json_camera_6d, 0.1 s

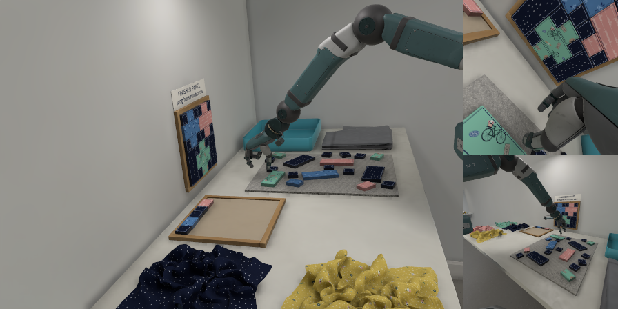R 96 38 1376, 14 84 52, -92 -9 39, 28, tips 15 17 125, 15 76 125, 6 44 74. Base. Camera 518, -10 -95 -30
{"arm": {"position": [0.096, 0.038, 1.376], "rotation": [-0.370, 0.528, -0.765, -0.919, -0.086, 0.385], "gripper": 0.028, "thumb": [0.015, 0.017, 0.125], "index": [0.015, 0.076, 0.125], "middle": [0.006, 0.044, 0.074]}, "base": [0.000, 0.000, 0.000]}

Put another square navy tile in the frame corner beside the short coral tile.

{"arm": {"position": [0.127, 0.027, 1.409], "rotation": [-0.353, 0.565, -0.745, -0.917, -0.054, 0.394], "gripper": 0.028, "thumb": [0.015, 0.017, 0.125], "index": [0.015, 0.076, 0.125], "middle": [0.006, 0.044, 0.074]}, "base": [0.000, 0.000, 0.000]}
